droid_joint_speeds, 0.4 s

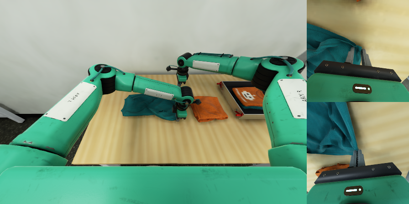R joints 93 28 -108 74 97 -75 -44, 707 -187 72, 0 0 -100, 100 -2 0, 2. L joints 86 -4 -106 88 -94 75 2, 475 -155 16, 1 0 -100, -100 2 -1, 23. Torso joints 600. Base. Head 0 50. Camera 133 -1 586, 64 0 -77, 0 -100 0

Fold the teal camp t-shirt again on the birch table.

[0.00, 0.00, 0.00, 0.00, 0.00, 0.00, 0.00, 1.00, 0.00, 0.00, 0.01, -0.04, 0.02, 0.01, -0.04, 0.88, 0.000, 0.000, 0.000, 0.000, 0.00, 0.00]
